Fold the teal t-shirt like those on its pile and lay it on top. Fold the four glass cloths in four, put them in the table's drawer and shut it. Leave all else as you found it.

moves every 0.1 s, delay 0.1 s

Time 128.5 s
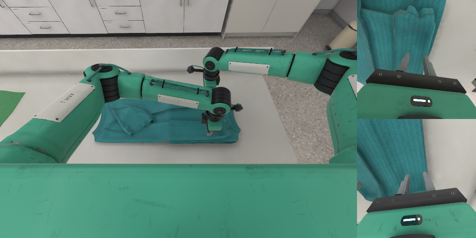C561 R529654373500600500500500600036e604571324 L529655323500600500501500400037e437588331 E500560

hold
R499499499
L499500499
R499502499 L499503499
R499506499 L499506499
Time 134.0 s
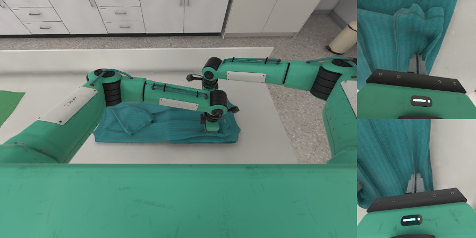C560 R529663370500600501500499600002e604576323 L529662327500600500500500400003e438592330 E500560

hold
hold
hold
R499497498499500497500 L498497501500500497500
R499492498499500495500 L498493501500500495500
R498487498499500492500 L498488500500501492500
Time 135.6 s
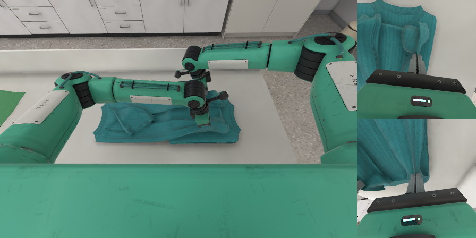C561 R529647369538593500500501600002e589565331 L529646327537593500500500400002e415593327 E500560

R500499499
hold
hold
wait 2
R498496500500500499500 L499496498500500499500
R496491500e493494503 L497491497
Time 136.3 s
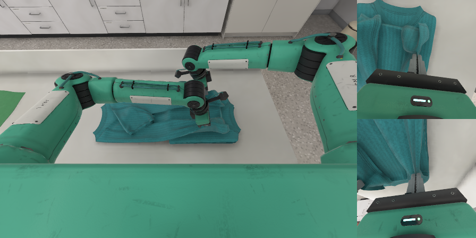C561 R529647370537593500500501600002e588565331 L528646327537593500500500400002e415593327 E500560

R494487501500500499500 L495487496500500499500
R494484501500500498500 L494485496500500498500
R493483502500500498500 L494484496
R493483502500500498500 L494483496500499498500e492491501
R494483502501500498500 L494483496
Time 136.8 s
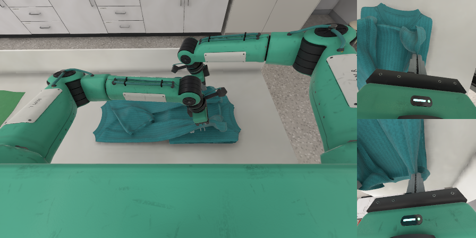C561 R526640371540592499500501600002e585561333 L526640326540592500500500400002e411591327 E500560

R494483502 L494484496500500498500
R495487501500500499500 L496487496
R496491501 L497491497
R498495500500500499500 L498496498
hold
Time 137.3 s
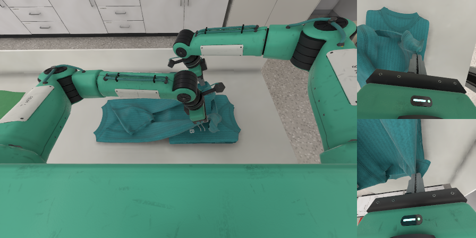C561 R523632372542591500500500600002e582557334 L523632324542591501501500400002e408587328 E500560

L500499499
hold
hold
hold
R501499499
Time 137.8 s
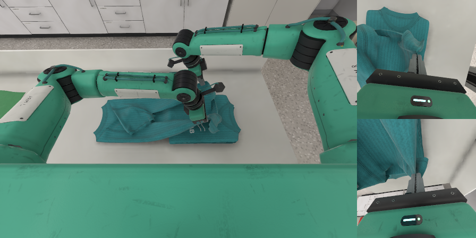C561 R523632372542591500500500600002e582557334 L523632324542591500501500400002e408587328 E500560

hold
hold
hold
hold
hold
hold
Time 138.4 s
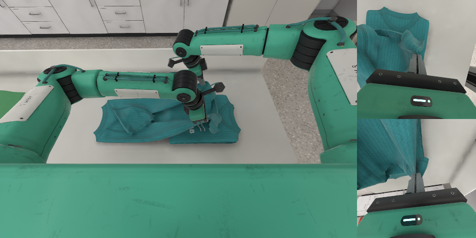C561 R523632372542591500500500600002e582557334 L523632324542591500501500400002e408587328 E500560

hold
hold
hold
hold
hold
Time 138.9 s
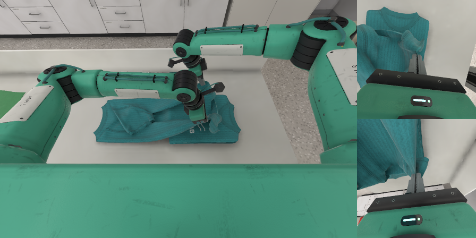C561 R523632372542591500500500600002e582557334 L523632324542591500501500400002e408587328 E500560

hold
R502503498 L502503499
R504506497500500501500 L504507500
R506510497 L506510501500500501500
R507513497500500502500 L507512501500500502500
R507515496 L507514501
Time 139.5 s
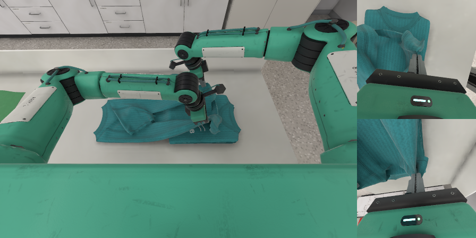C561 R525635372542591500500500600002e584559333 L525635325541591500501500400002e409589328 E500560

R506514497501500502500 L506515501500500501500
R505514497e505506498 L505515501500500502500
R505514497500500502500e505505498 L505514500500500502500
R504514498500500504500 L505514500500500503500
R504515498500500506500 L504515500500500506500
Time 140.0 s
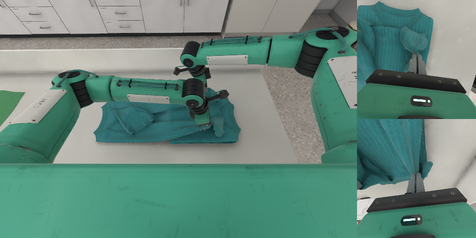C561 R528643370538592500500500600002e587562332 L528644326538592500501500400002e414592328 E500560

R503515498500500509500 L503516499500500509500
R503516498500500511500 L501516499500500511500
R502516499500500512500 L501515499500500512500
R500516499500500513500 L501515499500500512500
R500515499501500513500 L500514500500500513500e526494503
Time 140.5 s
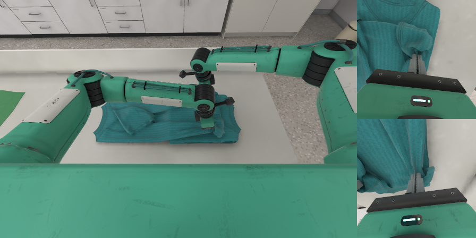C561 R529653370522598500500500600002e596568328 L530653326522598500501499400002e425592329 E500560

R500515499501500513500 L499513500500500513500
R499511499500500510500 L499510499500500510500
R499508499500500507500 L499507498501500507500
R499503499500500504500 L499503499
L499500499500500501500
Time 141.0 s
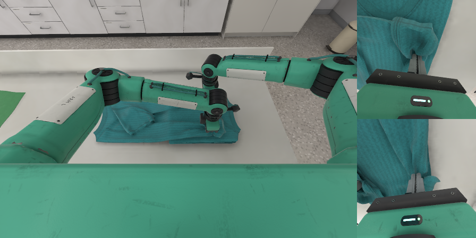C561 R529660370501600500500500600002e604575323 L530660326501600500501500400002e437591330 E500560

hold
L499499499
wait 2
R499500499
R498500499
hold
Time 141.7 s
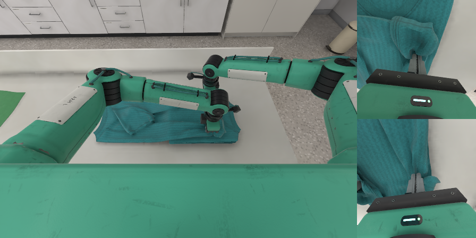C561 R529661370500600500500500600002e605575323 L530660326500600500501500400002e438591330 E500560

hold
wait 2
R503497500 L503498498
R507494502 L507495498
R512492503 L511494497
R515492502 L513494496
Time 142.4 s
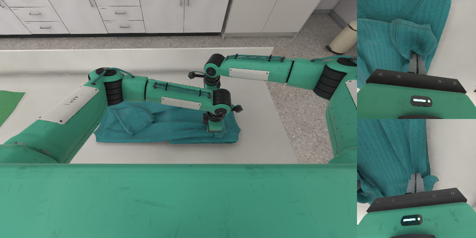C561 R531660371500600500500500600002e606575322 L532659326500600500500500400002e440591330 E500560

R517494502 L516495496
R517497502 L517496497
R517498501e508496496 L517498496
R518498500 L517498497
R518498501 L518498497
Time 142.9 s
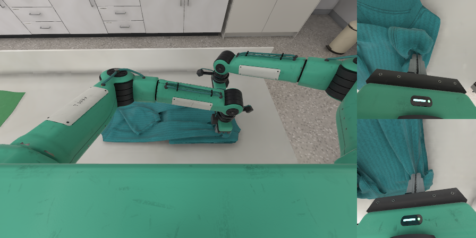C561 R541657372500600500500500600002e612572319 L541657324500600500500500400002e448590329 E500560

R518498501 L519499497
R518499500 L518500498
R517500500 L517500498e519497496
R518501500 L517500499
R517501500 L517501499
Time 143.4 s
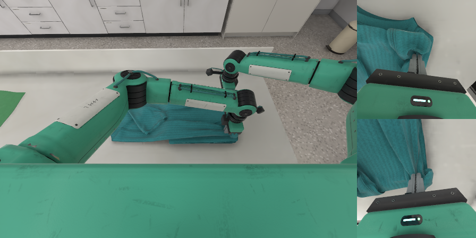C561 R551658373500600500499500600002e617572315 L552658323500600500501500400002e458590327 E500560

R514501499 L514502498
R509501499 L509501499
hold
R500499500 L500499499
hold
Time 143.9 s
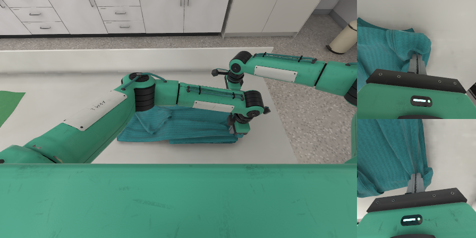C561 R557659374500600500500500600002e621572312 L557659323500600500501500400002e464590324 E500560

R500499499
hold
hold
R500499502 L500499495
R500499506 L501499491
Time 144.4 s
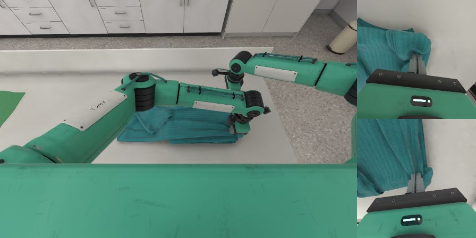C561 R557659374500600500500500600002e621572312 L557659323500600500501500400002e465590324 E500560

R501500510 L502499487
R502500512 L502500485
R501500510 L501500486500501501500
R501499507501500499500 L500500490
L500499495500500500500
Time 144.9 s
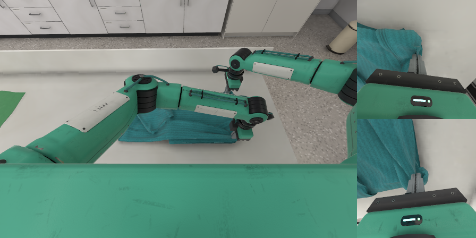C561 R558659379500600500500500600002e618572314 L558659317500600500500500400002e466591323 E500560

L499499498
R499499499
Re498498502
hold
hold
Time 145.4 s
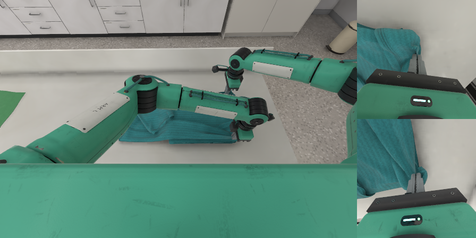C561 R558659380501600500500500600002e618572315 L558659316500600500500500400002e466592323 E500560

hold
hold
R499498500500500500511 L499498499500500500511
R499495500500501501526 L499496499500499500526
R498490499500502501500 L499491499500498499500
R497485499500503500506 L498485499500497499506
